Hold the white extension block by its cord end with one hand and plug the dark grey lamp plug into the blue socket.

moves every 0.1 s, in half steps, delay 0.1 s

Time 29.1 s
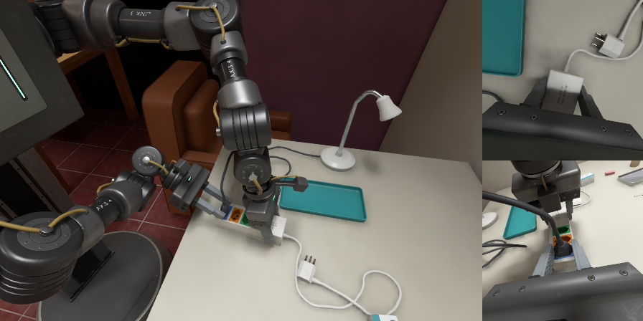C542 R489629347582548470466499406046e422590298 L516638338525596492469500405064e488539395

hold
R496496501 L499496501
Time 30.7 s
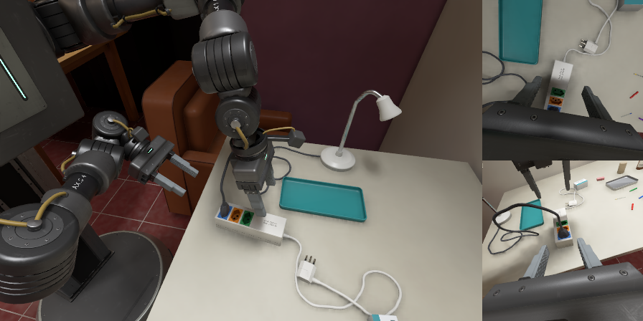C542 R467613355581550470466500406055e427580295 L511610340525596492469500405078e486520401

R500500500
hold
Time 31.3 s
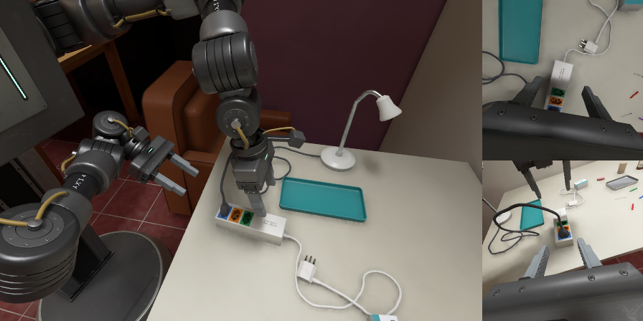C542 R467613355581550470466500406055e427580295 L511610340525596492469500405078e486520401

hold
hold
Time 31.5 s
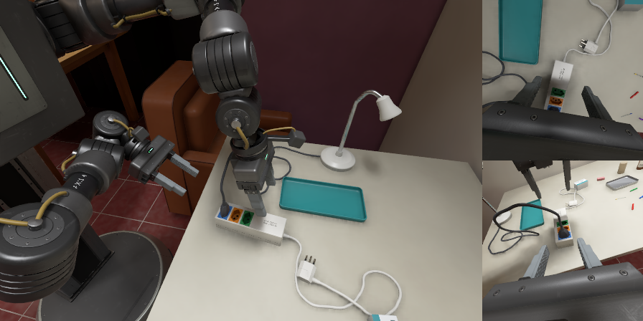C542 R467613355581550470466500406055e427580295 L511610340525596492469500405078e486520401

hold
hold
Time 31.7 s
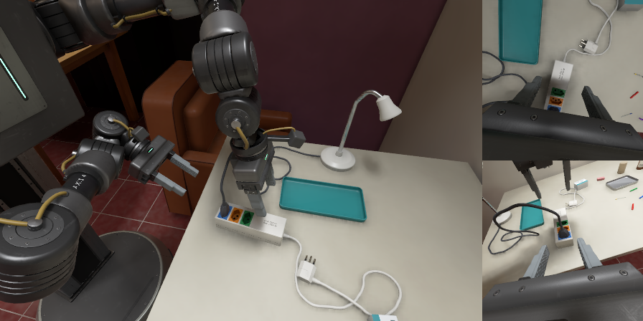C542 R467613355581550470466500406055e427580295 L511610340525596492469500405078e486520401

hold
hold
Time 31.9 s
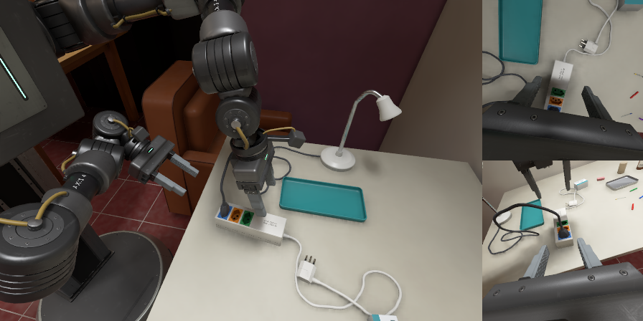C542 R467613355581550470466500406055e427580295 L511610340525596492469500405078e486520401

done
